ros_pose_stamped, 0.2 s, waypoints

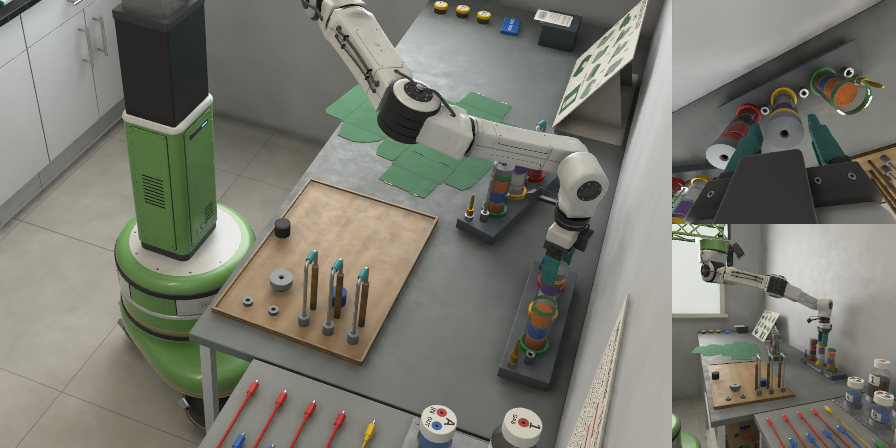R 924 -193 965, 0 0 -100, -24 -97 0, 66. Base. Camera 935 -1534 2121, -26 71 -65, 92 39 6
pose: {position: {x: 0.9236, y: -0.1934, z: 0.9654}, orientation: {x: 0.993, y: -0.119, z: 0.001, w: 0.001}}
gripper: {position: 0.0657}
base: {forward: 0.0000, left: 0.0000, turn_left: 0.000}

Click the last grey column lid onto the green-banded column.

pose: {position: {x: 0.9240, y: -0.1935, z: 0.9673}, orientation: {x: 0.993, y: -0.117, z: -0.004, w: 0.002}}
base: {forward: 0.0001, left: 0.0002, turn_left: 0.001}
